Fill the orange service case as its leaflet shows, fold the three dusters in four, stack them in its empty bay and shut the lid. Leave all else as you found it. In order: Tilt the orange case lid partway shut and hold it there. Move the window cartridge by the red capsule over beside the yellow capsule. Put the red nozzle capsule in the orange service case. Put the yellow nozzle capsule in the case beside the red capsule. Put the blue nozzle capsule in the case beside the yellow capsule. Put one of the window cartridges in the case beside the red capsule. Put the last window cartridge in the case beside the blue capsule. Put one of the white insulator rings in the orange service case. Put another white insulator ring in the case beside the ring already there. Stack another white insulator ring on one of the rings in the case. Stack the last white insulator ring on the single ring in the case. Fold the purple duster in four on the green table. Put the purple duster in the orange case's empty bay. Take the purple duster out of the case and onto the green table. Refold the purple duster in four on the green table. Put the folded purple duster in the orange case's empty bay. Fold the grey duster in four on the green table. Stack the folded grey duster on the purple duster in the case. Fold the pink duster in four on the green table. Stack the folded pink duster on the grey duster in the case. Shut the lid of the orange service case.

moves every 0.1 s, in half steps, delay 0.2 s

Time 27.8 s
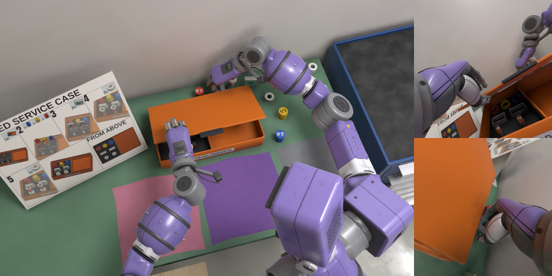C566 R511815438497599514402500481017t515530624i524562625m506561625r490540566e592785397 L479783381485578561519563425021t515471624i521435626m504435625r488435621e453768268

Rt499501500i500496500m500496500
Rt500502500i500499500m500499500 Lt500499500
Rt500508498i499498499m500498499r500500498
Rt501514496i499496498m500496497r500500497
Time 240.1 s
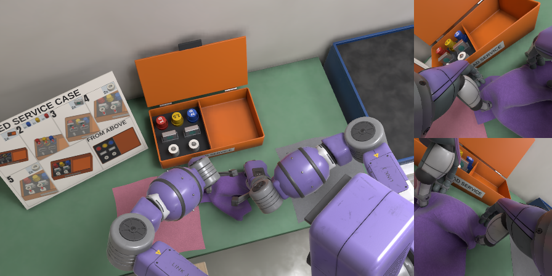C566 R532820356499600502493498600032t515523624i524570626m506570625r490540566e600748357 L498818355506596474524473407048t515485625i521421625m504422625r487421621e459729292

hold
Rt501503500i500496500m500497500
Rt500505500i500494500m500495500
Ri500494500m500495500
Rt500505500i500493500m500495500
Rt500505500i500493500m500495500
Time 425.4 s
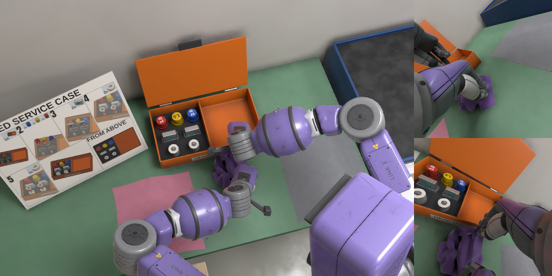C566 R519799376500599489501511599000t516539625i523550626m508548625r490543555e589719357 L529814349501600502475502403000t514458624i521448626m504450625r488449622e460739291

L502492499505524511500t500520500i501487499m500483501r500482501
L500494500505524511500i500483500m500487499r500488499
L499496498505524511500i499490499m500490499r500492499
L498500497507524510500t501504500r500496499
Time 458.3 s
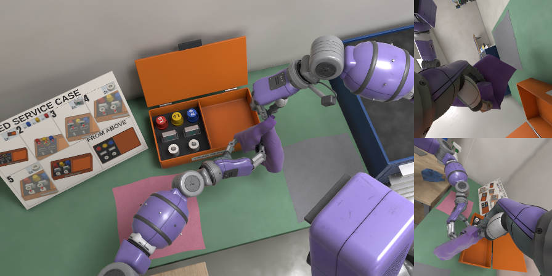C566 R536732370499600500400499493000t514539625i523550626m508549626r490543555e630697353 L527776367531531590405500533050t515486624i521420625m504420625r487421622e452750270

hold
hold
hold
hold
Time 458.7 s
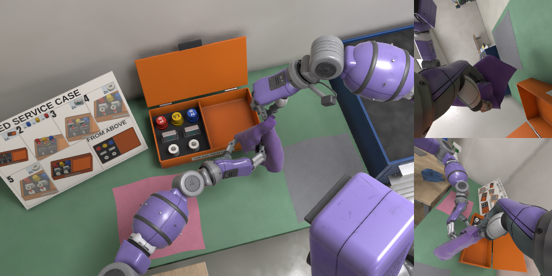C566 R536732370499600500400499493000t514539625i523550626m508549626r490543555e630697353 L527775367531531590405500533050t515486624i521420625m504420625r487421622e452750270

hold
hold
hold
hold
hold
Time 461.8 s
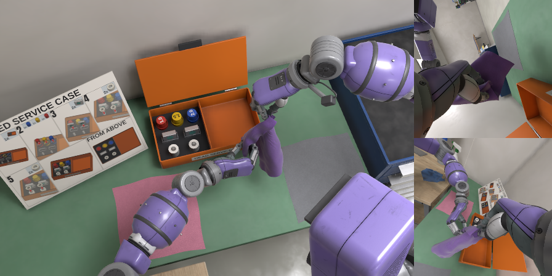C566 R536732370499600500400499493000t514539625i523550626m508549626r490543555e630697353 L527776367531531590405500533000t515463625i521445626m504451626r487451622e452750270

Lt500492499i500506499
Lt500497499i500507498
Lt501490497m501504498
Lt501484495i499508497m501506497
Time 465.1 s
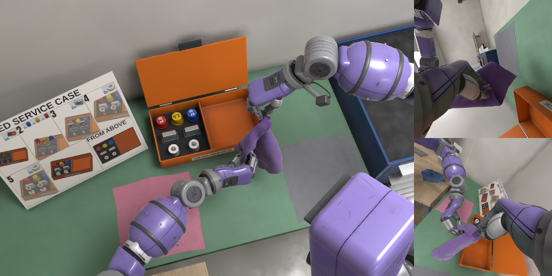C566 R533732370499600500400499491000t514539625i523550626m508549626r490543555e626697354 L525775358526543586404503527000t515462626i522448626m503450627r487453622e448741264

R483502500 L497484465480492502500
R482504498500498500500 L497484465478492501500
R480506499500498500500 L496482463478490501500
R480506499 L497482465478490501500
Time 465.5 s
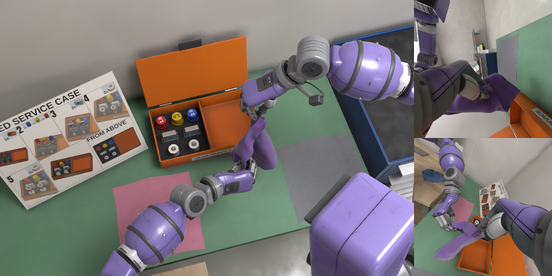C566 R529733369500600500401500489000t514539625i523550626m508549626r490543555e622698354 L524772349519557580402506519000t515462626i522448626m503450627r487453622e446732260

R480506499500498500500 L496478466477492502500e497462485
R480508499501496502500 L497478468477492502500
R480510499 L497476468477490502500
R480508499500498500500e482494498 L497476468477490502500
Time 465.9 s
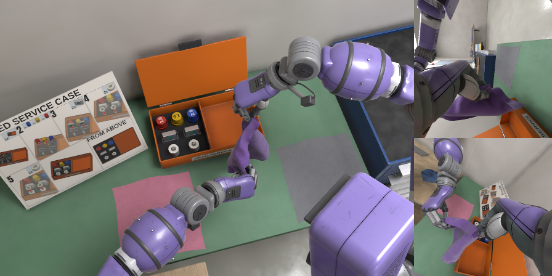C566 R525734369500600500401500488000t514539625i523550626m508549626r490543555e618699355 L523768342514568572401507513000t515462626i522448626m503450627r487453622e445725257

R479508498500496500500e477494499 L496476471477490502500
R479510498e477500502 L496474473476490500500
R480514499500498500500e479510505 L497476475476492500500
R480510499500498500500e481510504 L497472475478492501500
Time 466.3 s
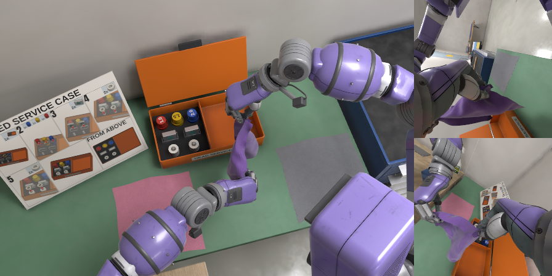C566 R520735369499600500401499485000t514539625i523550626m508549626r490543555e614698355 L522764335508579561400507504000t515462626i522448626m503450627r487453622e445720254

R480512499500498500500e480506502 L497474478478490501500
R480512499500496500500 L496474481478490501500
R480512499 L497474482477492502500
R482512498500498500500 L497474485480492502500
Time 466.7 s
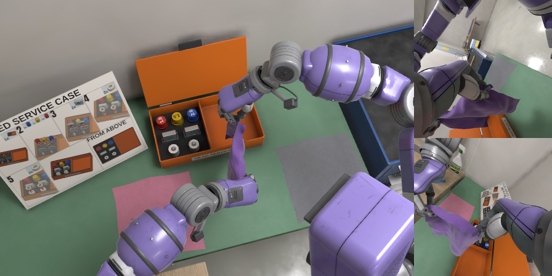C566 R516739369500600500401500483000t514539625i523550626m508549626r490543555e609700356 L521758329504589546400507494000t515462625i522448626m503450627r487453622e446716254

R482514498 L496472488480492502500
R483514500500498500500 L495474489481492501500
R483514500500496500500 L496476491481492501500t501481493
R484512499 L494478492481492501500
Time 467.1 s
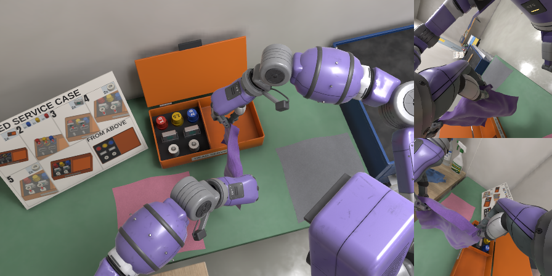C566 R512741369500600500402500482000t514539625i523550626m508549626r490543555e605702356 L520753326500594534401504489000t515462625i522448626m503450627r487453622e447712255

R486512500 L495478493483492500500
R486512500502498499500 L497480495484492502500
R487512499 L496482498486494500500
R489510498 L497482500488496501500
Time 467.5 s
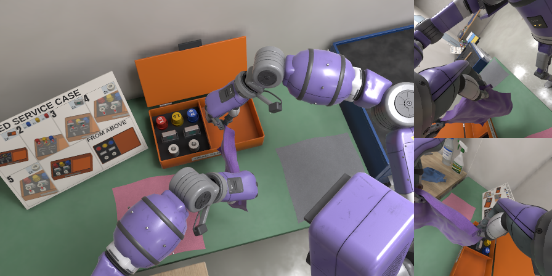C566 R509744369500600500402500480000t514539625i523550626m508549625r490543555e602703356 L519748324499598521402502482000t515461625i522448626m503450627r487453622e448709257

R493506500 L499490498493498500500
hold
L500500500
hold
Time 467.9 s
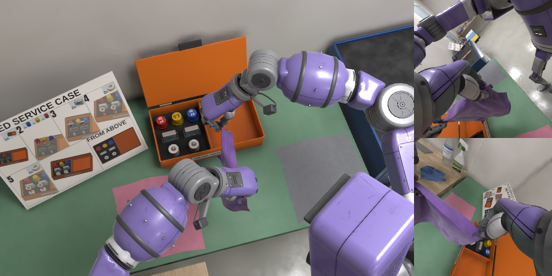C566 R507745369501600500402501479000t514539625i523550626m508549625r490543555e600704356 L518746323497599514402500480000t515461625i522448626m503450627r487453622e448707259

hold
hold
hold
hold
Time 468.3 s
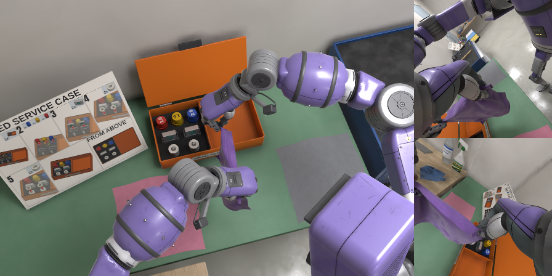C566 R507745369501600501402501479000t514539625i523550626m508549625r490543555e600704356 L518746323497599514402500480000t515461625i522448626m503450627r487453622e448707259

hold
hold
hold
R521506505503498500500 L521506505e504488517
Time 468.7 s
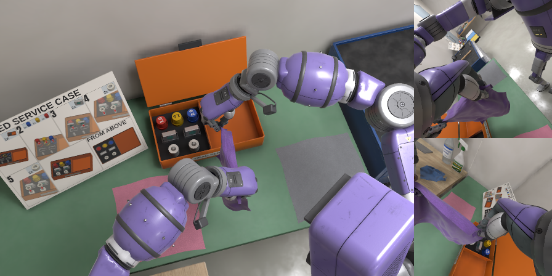C566 R507745369501600501402501479000t514539625i523550626m508549625r490543555e600704356 L518746323497599514402500480000t515461625i522448626m503450627r487453622e448707259

R541512510506498501500 L541512510497498500500e510482532
R554516514507498503500 L551514513e513480542
R554516514507500503500 L551514513e516484543
R550514511507500503500 L550514511500500500500e518484543
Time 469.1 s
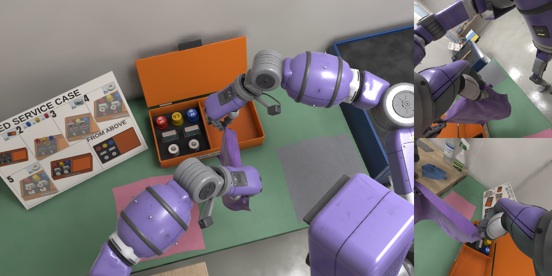C566 R512747370500600503402501479000t514539625i523550626m508549625r490543555e608704357 L524747324497599513402500479000t515461625i522448626m503450627r487453622e450705265

R549512510508498501500 L550514511499498498500e521482544
R550516511507498500500 L551514513
R551514513506498501500 L551514513499500498500
R551518513506500501500e547506497 L550518511
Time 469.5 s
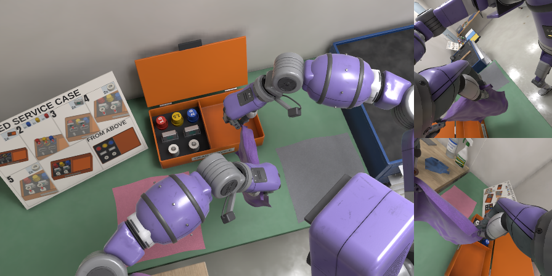C566 R523750373498600509403500478000t514539625i523550626m508549625r490543555e619706357 L534750327498599511402500478000t515461625i522448626m503450627r487453622e454701274

R547520511506500501500e547504494 L547520511
R546524509 L546526509500498500500
R541528510 L543528509
R540534511502500499500 L541532510e529488538
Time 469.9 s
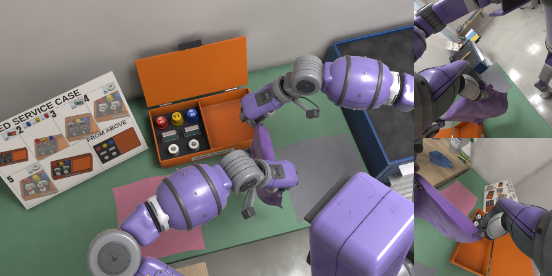C566 R534754375497599513403500478000t514539625i523550626m508549625r490543555e629708356 L545754329498599511402500478000t515461625i522448626m503450627r487453622e460699284

R540538511 L538536512
R539536509 L537536511500500500500
R533536509 L535536507
R518534505 L518534505
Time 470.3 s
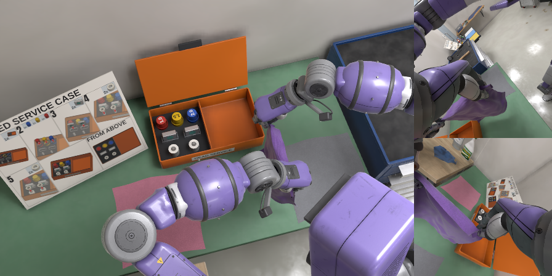C566 R542761377498599514403501478000t514539625i523550626m508549625r490543555e637712355 L553761332498599510403500478000t515461625i522448626m503450627r487453622e467697292

R500534500 L498532501
R486530498e491506504 L485530496
R481528494e485504506 L481528494
R479524495e486504505 L479524495
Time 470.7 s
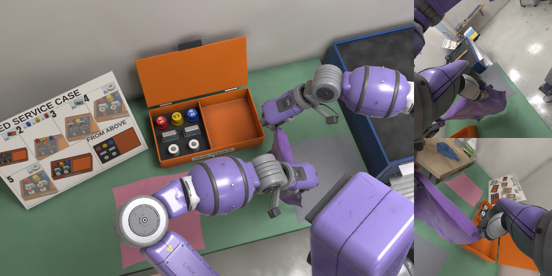C566 R545768378498599514403501478000t514539625i523550626m508549625r490543555e638715356 L556769332497599510403500478000t515461625i522448626m503450627r487453622e468700295

R478524493e480506507 L479522495
R477522495e480506507 L477522495
R477522495e480508507 L475524493
R477520495e480506507 L475520493
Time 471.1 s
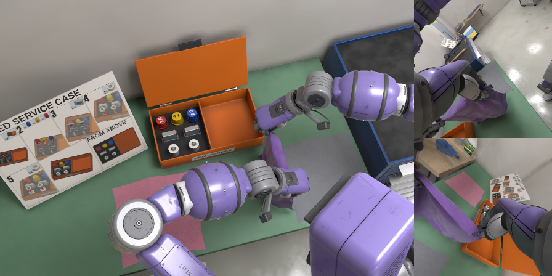C566 R540774377498599514403501478000t514539625i523550626m508549625r490543555e634716357 L552774331498599510403500478000t515461625i522448626m503450627r487453622e465703293

R474520494501500502500e477504506 L475520493
R474522494 L475520493
R474518494 L474518494
R475520493 L474520494e485510482
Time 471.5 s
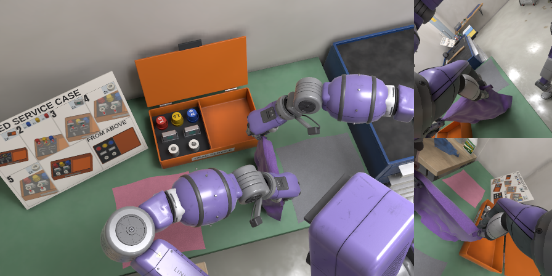C566 R535778376498599514403501478000t514539625i523550626m508549625r490543555e629718358 L546778330498599510403500478000t515461625i522448626m503450627r487453622e461706289

R475518493 L474520494e485512482
R474518491 L474518494e487512482
R473520492 L473520492
R474516494 L474516494
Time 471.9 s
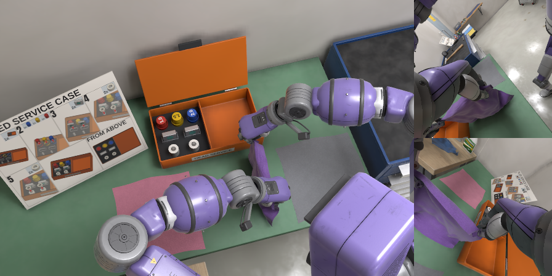C566 R530782374497599514403501478000t514539625i523550626m508549625r490543555e624719360 L541782328498599510403500478000t515461625i522448626m503450627r487453622e457709285

R474520494 L475518493
R474518494 L475518493
R473518492 L473518492
R474516494 L473518492
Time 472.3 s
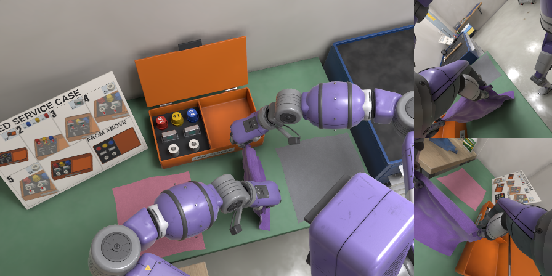C566 R524786373497599514403501478000t514539625i523550626m508549625r490543555e618721360 L535786327498599510403500478000t515461625i522448626m503450627r487453622e454712281

R473516492 L471518494
R473516492 L474516494
R473516492e468504500 L473516492
R473516492e470502499 L471514494
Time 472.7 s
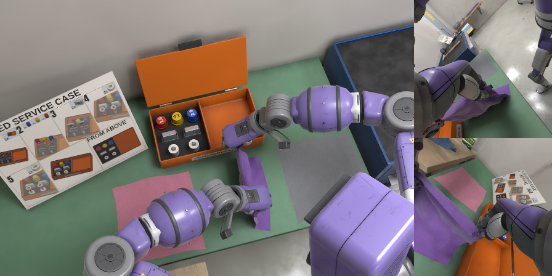C566 R518790371498599514403501478000t514539625i523550626m508549625r490543555e612723361 L529790325498599510403500478000t515461625i522448626m503450627r487453622e451716276

R471514494e470506499 L470516492
R471514494e472508498 L471514494
R473514492e472508498 L473514492
R473514492e472508498 L473514492
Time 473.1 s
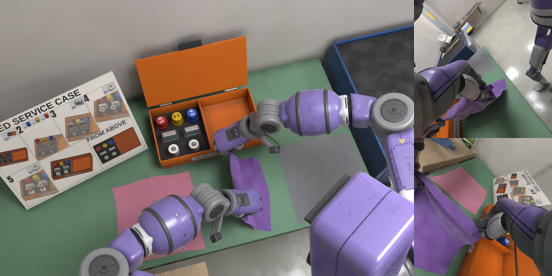C566 R512793370497599514403501478000t514539625i523550626m508549625r490543555e606724361 L523793324498599510403500478000t515461625i522448626m503450627r487453622e449719270

R474516491e473510497 L474514494
R482508495e483506497 L482508495
Re494502499
L500502500
